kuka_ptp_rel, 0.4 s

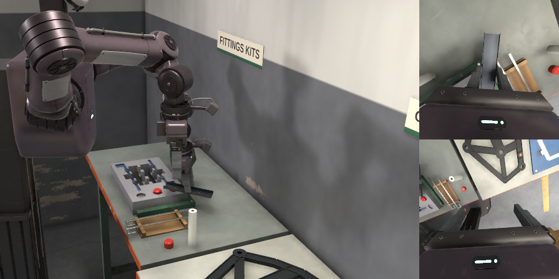R joints -13 130 33 131 -73 38 153, 361 -260 1158, 0 0 -100, 0 -100 0, 110. L joints 100 33 -126 114 -53 -13 -34, 429 121 896, 18 -6 -98, -35 -94 -1, 33. Torso joints 791. Base. Camera 306 -1290 1630, 12 92 -37, 99 -12 3

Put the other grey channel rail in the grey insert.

R: PTP_REL {A1 0.04, A2 0.02, A3 -0.03, A4 -0.11, A5 -0.06, A6 0.07, A7 -0.13}
L: PTP_REL {A1 -2.91, A2 26.29, A3 2.86, A4 15.26, A5 -2.53, A6 -4.28, A7 -36.17}
L: GRIP(24.6)
